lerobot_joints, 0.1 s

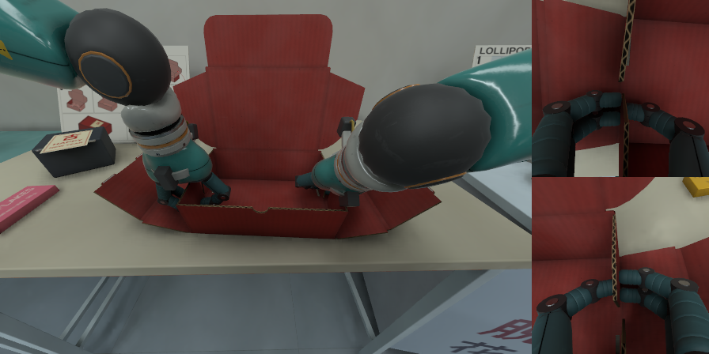R joints 75 47 -91 119 -160 80 16, 481 -116 23, 69 -3 -72, -4 -100 0, 0, tips 0 -10 129, 12 5 130, -12 5 129. L joints 81 51 -88 112 -119 69 -7, 438 121 10, 23 -2 -97, -4 -100 1, 0, tips 0 10 128, 12 -5 131, -12 -5 129. Torso joints 475. Base. Head 0 35. Camera 195 0 245, 82 0 -57, 0 -100 0
{"right_j1.pos": 74.9, "right_j2.pos": 46.9, "right_j3.pos": -91.2, "right_j4.pos": 119.0, "right_j5.pos": -160.3, "right_j6.pos": 80.4, "right_j7.pos": 16.3, "right_grip.pos": 0, "right_thumb_x.pos": 0.0, "right_thumb_y.pos": -10.2, "right_thumb_z.pos": 129.2, "right_index_x.pos": 11.5, "right_index_y.pos": 4.8, "right_index_z.pos": 130.0, "right_middle_x.pos": -11.5, "right_middle_y.pos": 4.5, "right_middle_z.pos": 129.5, "left_j1.pos": 81.1, "left_j2.pos": 50.9, "left_j3.pos": -87.7, "left_j4.pos": 112.2, "left_j5.pos": -118.5, "left_j6.pos": 68.9, "left_j7.pos": -6.8, "left_grip.pos": 0, "left_thumb_x.pos": 0.0, "left_thumb_y.pos": 9.6, "left_thumb_z.pos": 127.6, "left_index_x.pos": 11.5, "left_index_y.pos": -4.8, "left_index_z.pos": 130.8, "left_middle_x.pos": -11.5, "left_middle_y.pos": -4.6, "left_middle_z.pos": 128.6, "t1.pos": 475.2, "forward.pos": 0.0, "left.pos": 0.0, "turn_left.pos": 0.0, "pan.pos": 0.0, "tilt.pos": 35.0}

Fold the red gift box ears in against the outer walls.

{"right_j1.pos": 74.5, "right_j2.pos": 46.6, "right_j3.pos": -91.7, "right_j4.pos": 119.1, "right_j5.pos": -162.4, "right_j6.pos": 81.0, "right_j7.pos": 17.1, "right_grip.pos": 0, "right_thumb_x.pos": 0.0, "right_thumb_y.pos": 1.9, "right_thumb_z.pos": 123.0, "right_index_x.pos": 11.5, "right_index_y.pos": -3.9, "right_index_z.pos": 123.9, "right_middle_x.pos": -11.5, "right_middle_y.pos": -12.3, "right_middle_z.pos": 114.7, "left_j1.pos": 81.2, "left_j2.pos": 51.1, "left_j3.pos": -87.6, "left_j4.pos": 112.4, "left_j5.pos": -118.8, "left_j6.pos": 69.0, "left_j7.pos": -6.5, "left_grip.pos": 0, "left_thumb_x.pos": 0.0, "left_thumb_y.pos": 11.2, "left_thumb_z.pos": 127.6, "left_index_x.pos": 11.5, "left_index_y.pos": -6.3, "left_index_z.pos": 130.8, "left_middle_x.pos": -11.5, "left_middle_y.pos": -6.1, "left_middle_z.pos": 128.5, "t1.pos": 474.6, "forward.pos": 0.0, "left.pos": -0.1, "turn_left.pos": 0.0, "pan.pos": -0.1, "tilt.pos": 34.9}
